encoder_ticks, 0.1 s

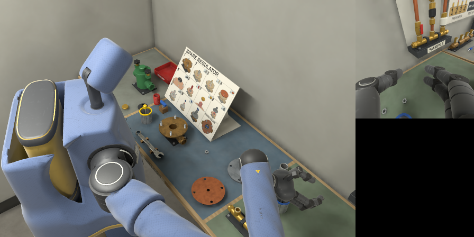R joints 96 57 -92 139 -84 -60 -83, 752 -290 183, 90 -8 -42, -19 -96 -22, 51, tips 0 -41 177, 15 33 178, -15 33 178. Torso joints 568. Base. Camera 150 -913 1233, 14 72 -68, 98 -21 -2
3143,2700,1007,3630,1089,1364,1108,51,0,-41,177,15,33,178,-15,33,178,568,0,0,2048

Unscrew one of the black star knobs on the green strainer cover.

3179,2693,984,3631,1090,1404,1143,38,0,-31,175,15,23,176,-15,23,176,567,0,0,2048
